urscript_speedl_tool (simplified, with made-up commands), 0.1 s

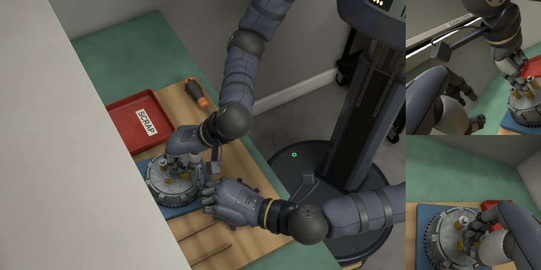R -44 1002 603, 0 100 0, -97 0 23, 6, tips 15 38 124, 23 57 125, 6 60 126, -10 43 56, -22 42 50. L 13 935 486, -56 79 26, 71 62 -33, 13, tips 15 -27 124, 15 -66 125, 7 -43 74, -10 -40 66, -21 -39 60. Base. Camera 1117, 0 82 57, 100 0 0

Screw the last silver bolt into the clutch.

right: speedl(in_tool([0.002, -0.002, -0.007, 0.00, -0.01, -0.40]), a=5)
right: rq_move(236)
right: set_thumb([-0.005, -0.036, 0.007])
right: set_index([0.000, 0.019, 0.002])
right: set_middle([0.000, 0.026, 0.006])
right: set_ring([0.000, 0.000, 0.000])
right: set_little([0.000, 0.000, 0.000])
left: speedl(in_tool([0.000, 0.000, 0.000, 0.00, 0.00, 0.00]), a=5)
left: rq_move(221)
left: set_thumb([0.000, 0.000, 0.000])
left: set_index([0.000, 0.000, 0.000])
left: set_middle([0.000, 0.000, 0.000])
left: set_ring([0.000, 0.000, 0.000])
left: set_little([0.000, 0.000, 0.000])
set_base([0.000, 0.000, 0.00])
